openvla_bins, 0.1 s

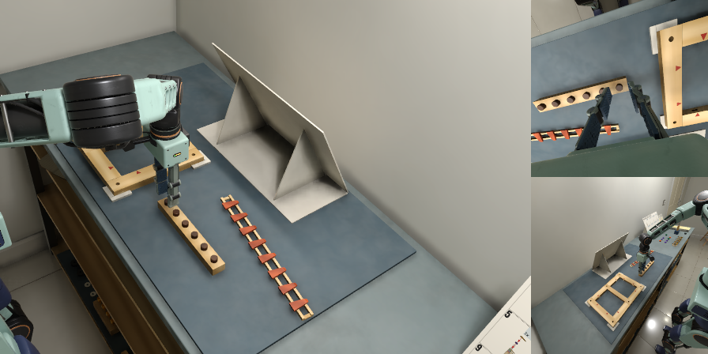R -228 35 1263, -10 73 68, -60 -59 54, 38. Base. Camera 974, 10 -73 -68

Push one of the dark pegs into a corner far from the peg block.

128 131 131 128 128 128 52 128 128 128
